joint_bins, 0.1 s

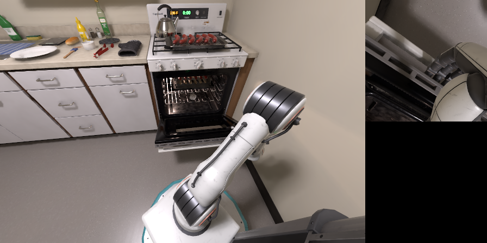R joints 93 30 129 86 44 19, 221 -540 515, 82 -55 -15, -13 8 -99, 100, tips 21 5 177, 30 126 178, 5 126 178, -18 125 173, -39 129 154. Torso joints 185. Base. Head -40 46. Camera 1 102 1253, 53 -45 -72, -64 -77 0

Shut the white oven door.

124 120 127 119 126 145 158 128 128 128 128 128 128 128 128 128 128 129 128 128 128 128 128 128 128 128 128 128
